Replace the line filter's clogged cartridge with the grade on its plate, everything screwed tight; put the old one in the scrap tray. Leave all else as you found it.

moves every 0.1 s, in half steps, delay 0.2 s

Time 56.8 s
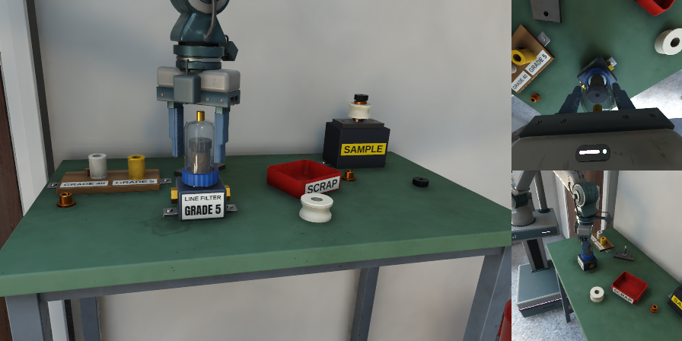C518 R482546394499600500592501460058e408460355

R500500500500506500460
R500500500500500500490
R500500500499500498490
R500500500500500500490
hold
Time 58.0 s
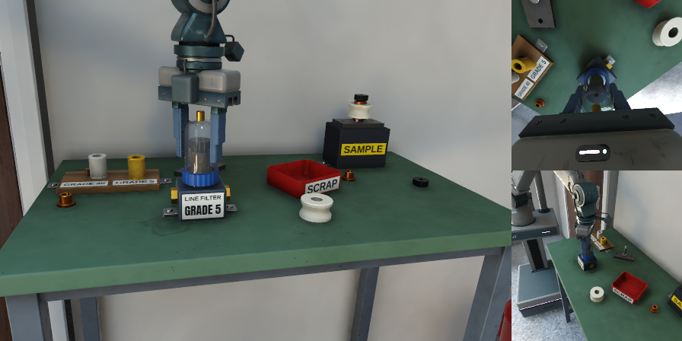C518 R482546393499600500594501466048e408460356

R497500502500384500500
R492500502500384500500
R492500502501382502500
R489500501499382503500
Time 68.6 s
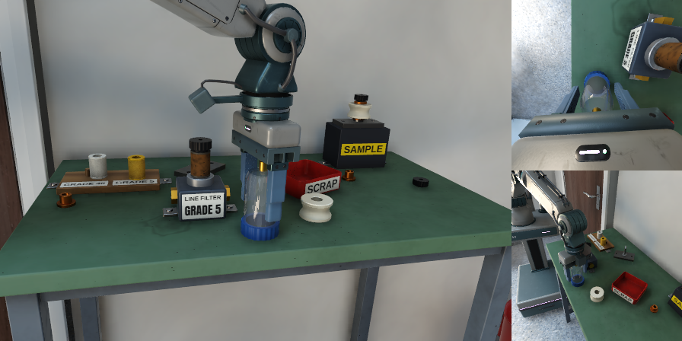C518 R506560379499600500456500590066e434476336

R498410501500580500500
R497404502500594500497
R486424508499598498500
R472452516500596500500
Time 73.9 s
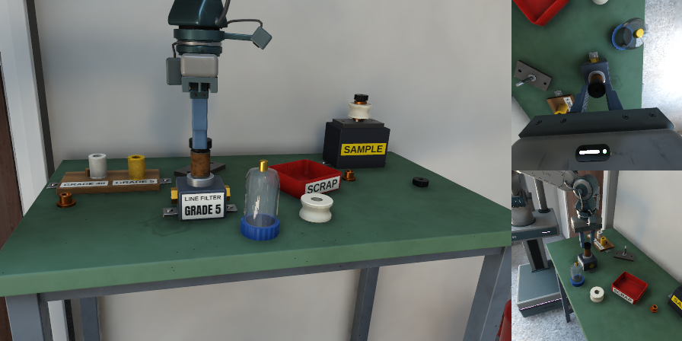C518 R483541394500600500522500403031e432467324

hold
R500500500500500500500
hold
hold
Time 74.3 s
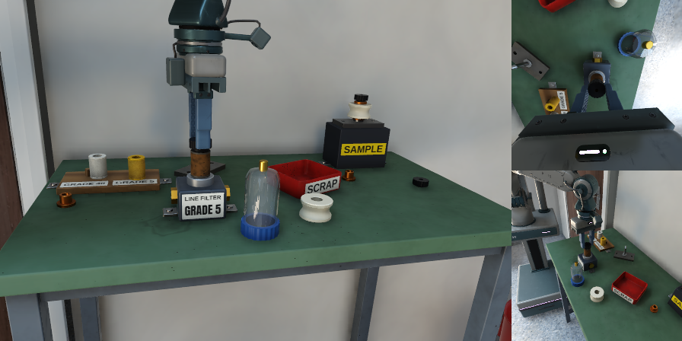C518 R483541394500600500534500406031e432468323

hold
R498500501500500500510
hold
R500500500500504500500
R499500498498540501500
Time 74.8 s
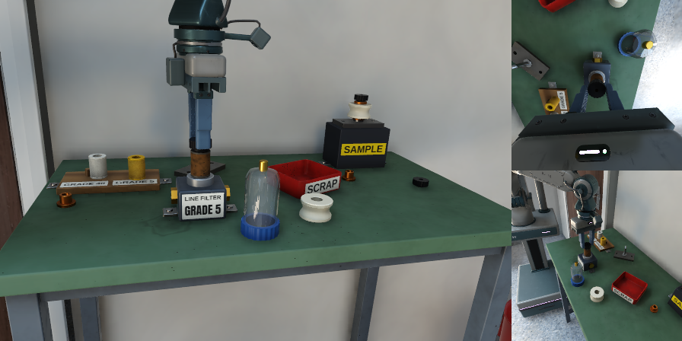C518 R482541394500600500534500406042e432468323

R496504498498584501500
R497504499500610500500
R499500498500616500500
R499500498500618500500
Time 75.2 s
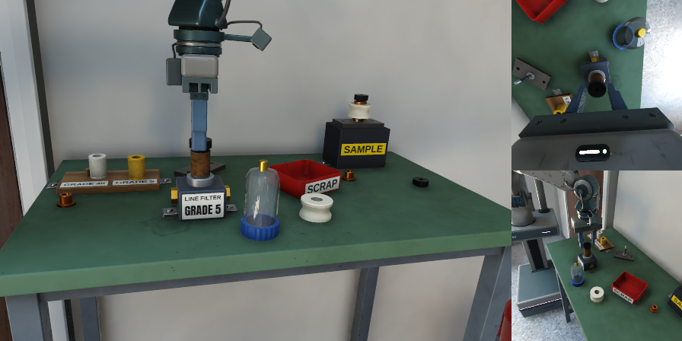C518 R482542394499600499505499400041e431467325

R500500500499618498500
R500500500499618498500
R501498502500618500500
R500500500500618500500
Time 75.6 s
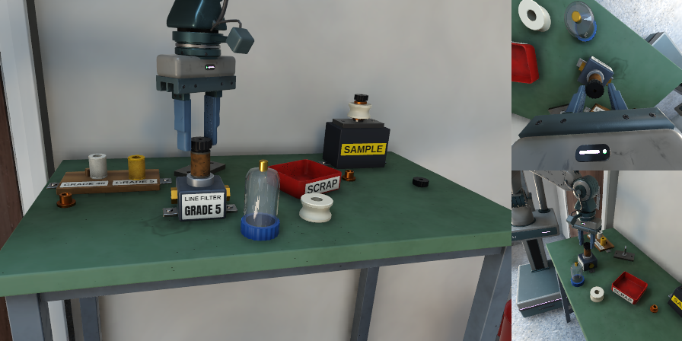C518 R482542394499600500427499431041e426463329

R500500500500616500500
R499500498500616500500
R500498500500618500500e487494517
R500498500500618500500
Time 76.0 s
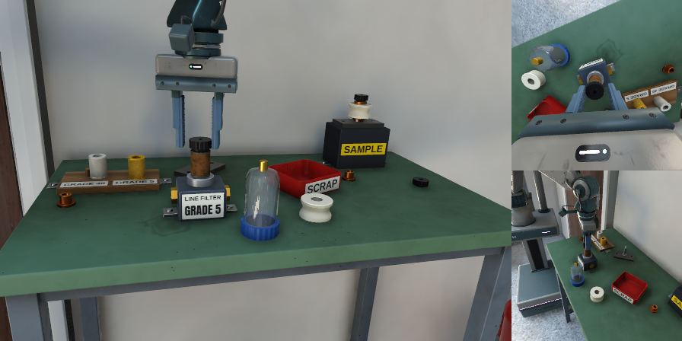C518 R482542394499600500401499511041e422461334

R501500497500618500500
R499500498500616500500
R500500500500616500500
R500500500500618500500
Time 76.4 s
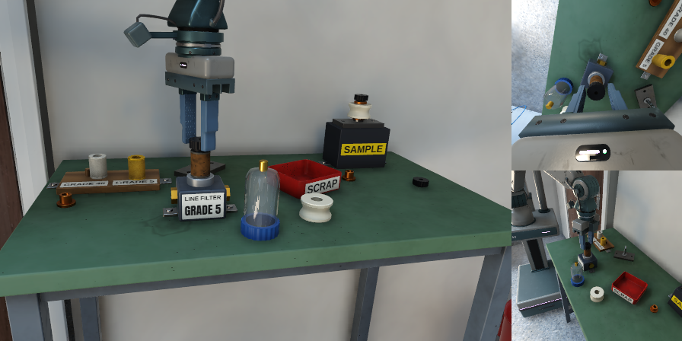C518 R482542394499600500444500583041e419459338

R500500500500618500500
R499500498500618500500
R502500499499618498500
R502500499499618498500
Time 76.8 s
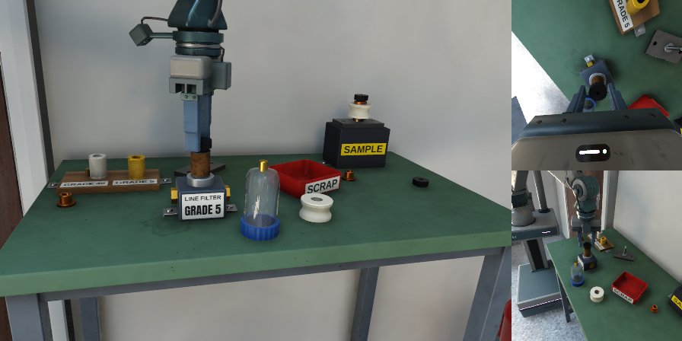C518 R482542394499600500527500596041e415458343

R500500500500616500500
R499500498500616500500
R501500497500618500500
R500500500500618500500
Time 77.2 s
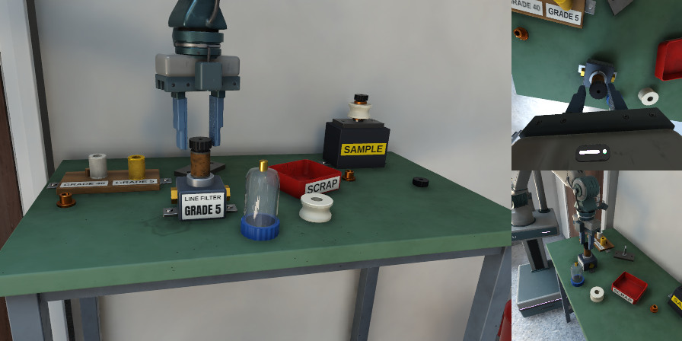C518 R482542394499600500591501542041e411458348

R500500500499614498500
R500500500499590498500
R499498498500558500460
R501500497500528500460
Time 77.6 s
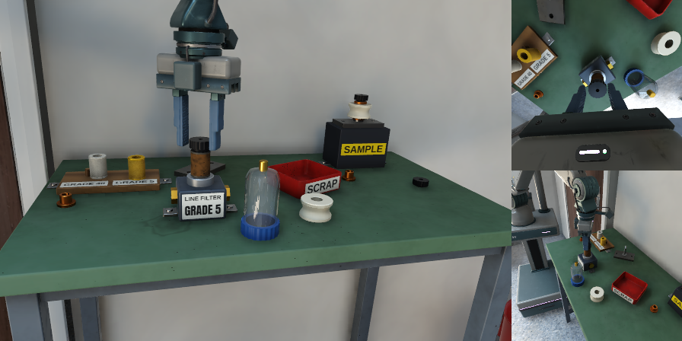C518 R482542394499600500591501459041e408459353

R500500500500510500468
hold
hold
hold
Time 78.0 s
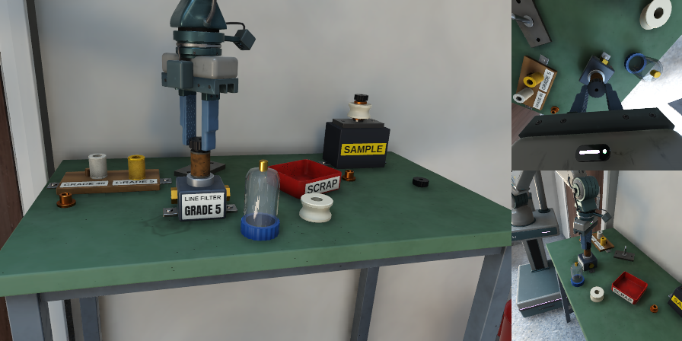C518 R482542394499600500576500435031e407459355

R498500501500450500500
R498500501500400500500
R498500501501380502500
R497500502501378502500e520496470
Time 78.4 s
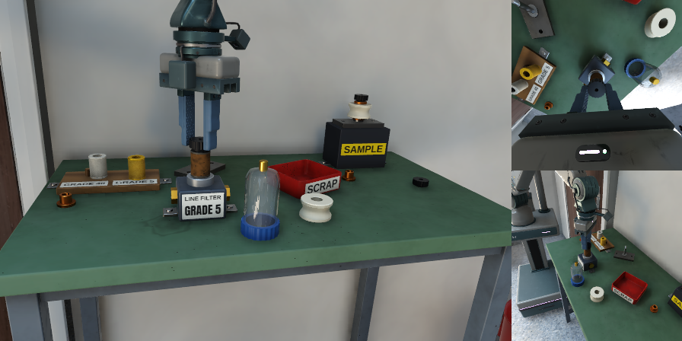C518 R482542394500600500589500455031e407459354

R495500503499378503500
R494500501499378503500
R492500502499378503500
R491500500499376503500
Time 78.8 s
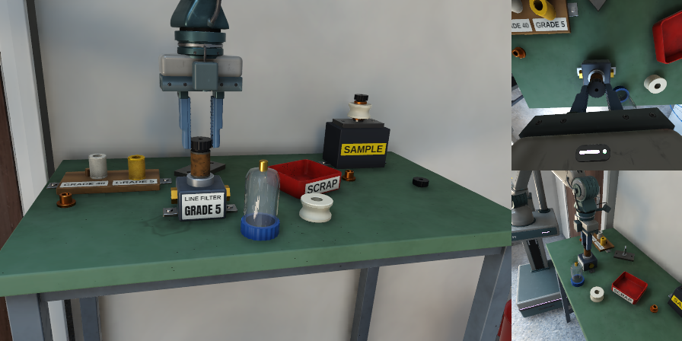C518 R483542393500600500592500540031e411458348

R489500501499376503500
R488500500499378503500
R487500498498378504500
R487500498498378504500
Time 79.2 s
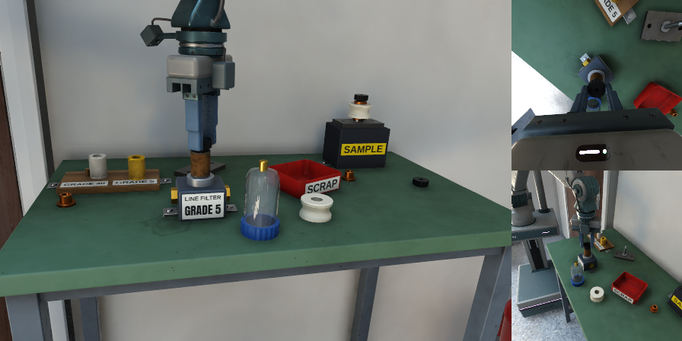C518 R483542394501600500527499596031e415458343

R486500496498378504500
R486500496497378502500
R485500494497376502500
R487500494497376502500
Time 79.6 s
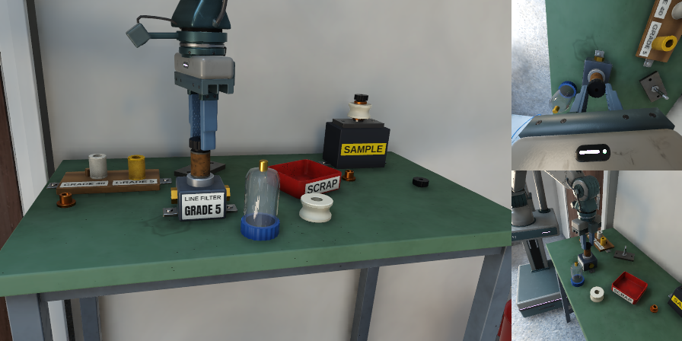C518 R483542395500600501442499582031e418459339

R489500493497378502500
R491500492497380502500
R491500492496380500500e522512474
R493500492497378499500e522512474
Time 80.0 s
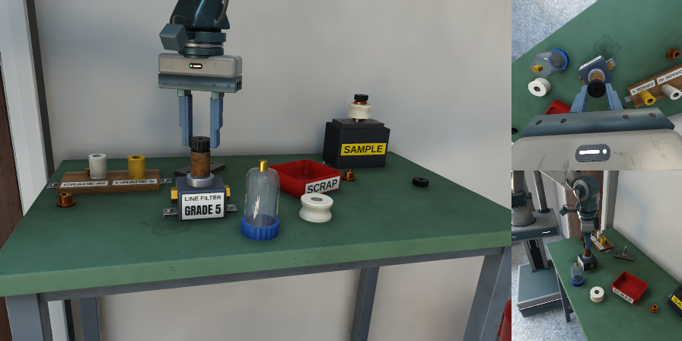C518 R483542395500600501400500506031e422461334

R493500492498378501500e521512477
R496500493498378501500
R496500493498378501500
R497500495498378501500
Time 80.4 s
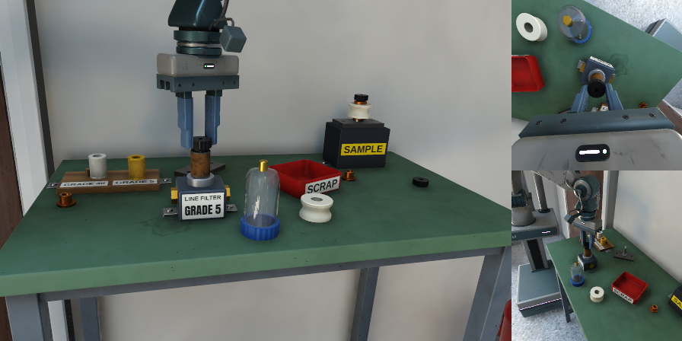C518 R482542394500600500432500427031e426463329

R498500497500378500500
R499500498500386500500
R498500501500428500500
R498500501500472500500
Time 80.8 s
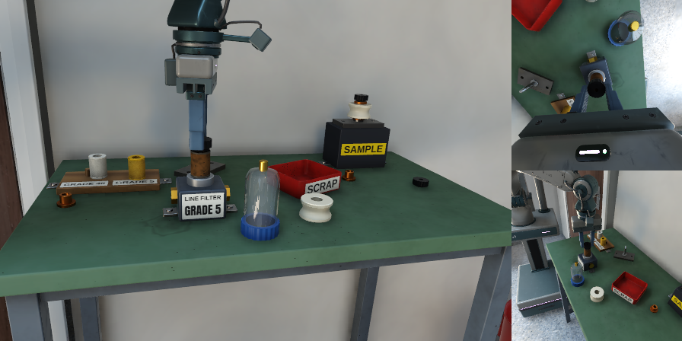C518 R482542394499600500513500401031e431466325

hold
hold
R498500501500502500511
hold
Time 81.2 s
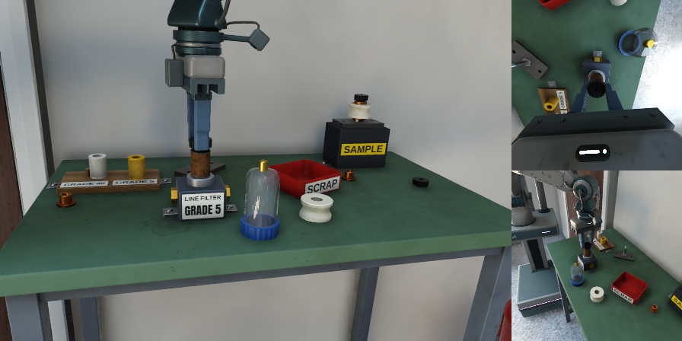C518 R482542393499600500534500406031e432468323

hold
hold
R500498500500508500500
R500500500500548500500
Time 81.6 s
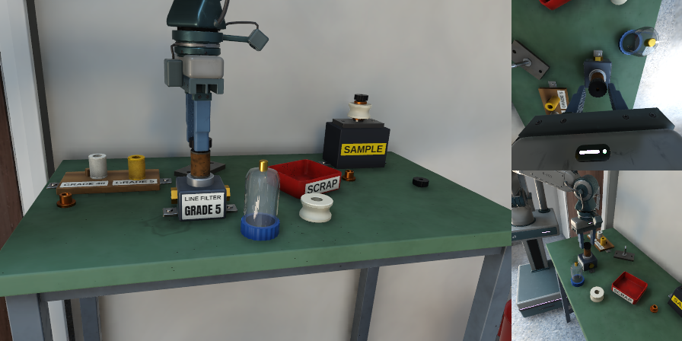C518 R482542394499600500534500406042e432468324

R500500500500590500500
R501500497497612499500
R499500498498618501500
R500498500500618500500e484488516
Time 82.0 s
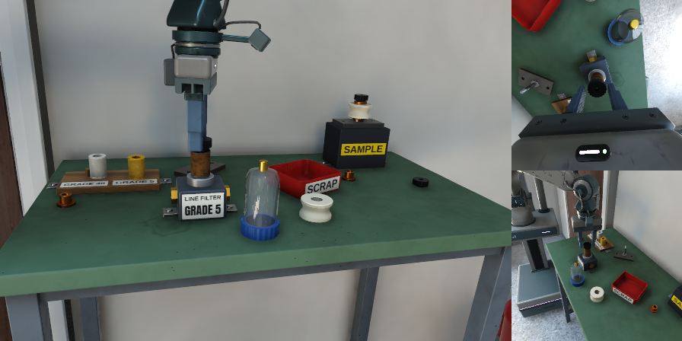C518 R482542394499600500490500400042e430466325

R502500499499618498500
R502500499499618498500
R500500500500618500500
R499500498500616500500
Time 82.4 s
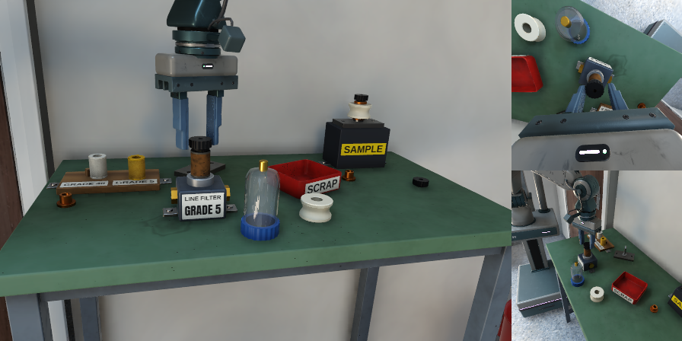C518 R482542394499600499418499443042e426463329

R501498497500616500500
R500500500500618500500
R500500500500618500500
R500500500500618500500
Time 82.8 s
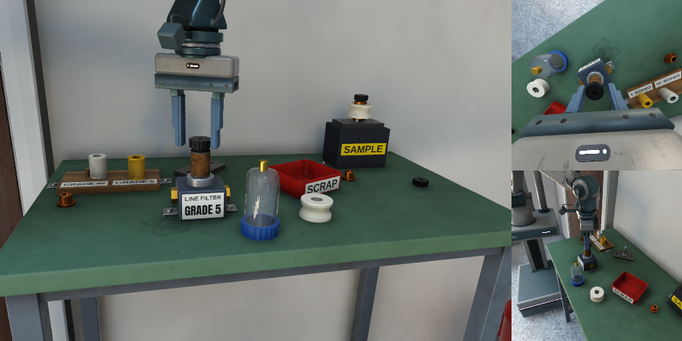C518 R482542394499600500403499526042e422460334

R499500498498616501500
R499500498498616501500
R502498499499618498500
R502498499499618498500
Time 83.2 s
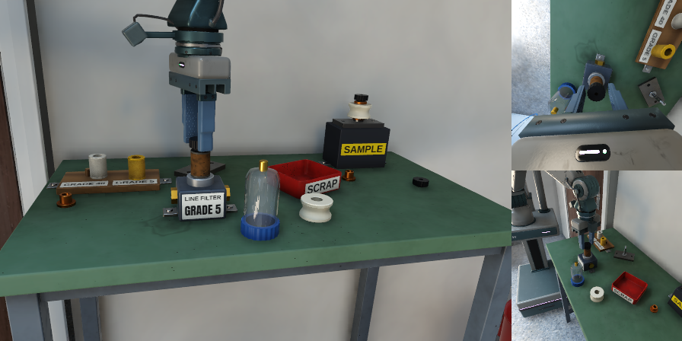C518 R482542394499600500457500590042e418459339

R500500500500618500500
R500500500500618500500e488498516
R500500500499616498500
R499500498499616498500
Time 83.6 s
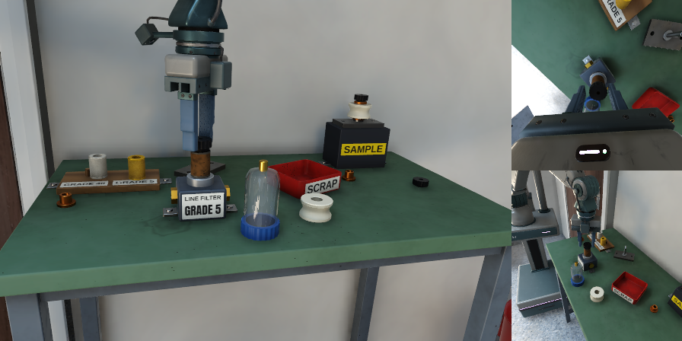C518 R482542394499600500541501591042e414458344

R500500500500618500500
R502500499500618500500
R501500497499618498500
R499500498499616498500
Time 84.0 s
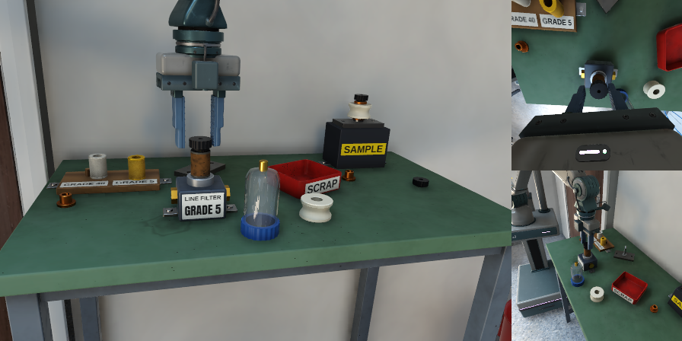C518 R482542394499600500596501528042e411458348

R500498500499612498500
R500500500500584500500
R500500500500550500460
R499500498500524500460
